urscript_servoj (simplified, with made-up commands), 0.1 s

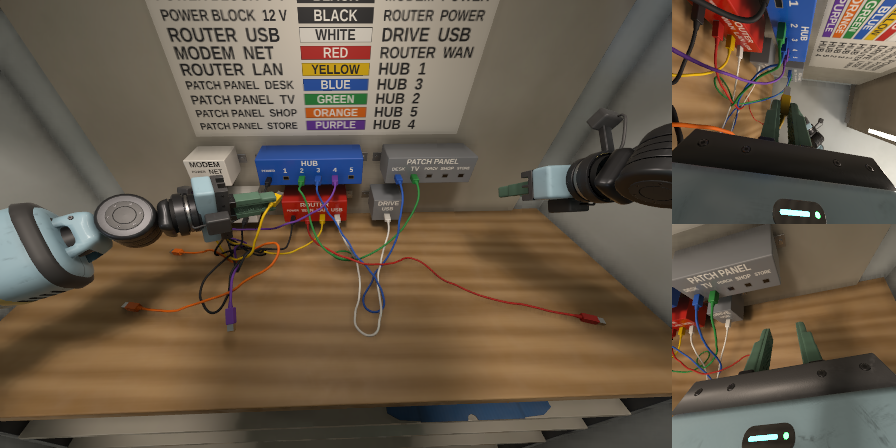R joints 148 70 -118 116 65 -51 52, 586 -350 223, 77 8 -64, 9 -100 -1, 34. L joints 102 60 -82 110 132 -13 31, 570 130 209, 49 -86 -16, -6 -22 97, 12. Torso joints 427. Base. Head 0 40. Camera 188 0 476, 76 0 -64, 0 -100 0
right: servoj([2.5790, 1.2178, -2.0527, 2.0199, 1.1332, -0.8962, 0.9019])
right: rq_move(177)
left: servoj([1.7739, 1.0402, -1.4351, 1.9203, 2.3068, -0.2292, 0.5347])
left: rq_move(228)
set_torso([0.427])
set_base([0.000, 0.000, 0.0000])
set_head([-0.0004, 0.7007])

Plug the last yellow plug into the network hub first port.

left: servoj([1.9128, 1.0255, -1.6518, 1.9759, 2.3020, 0.0979, 0.6891])
left: rq_move(255)
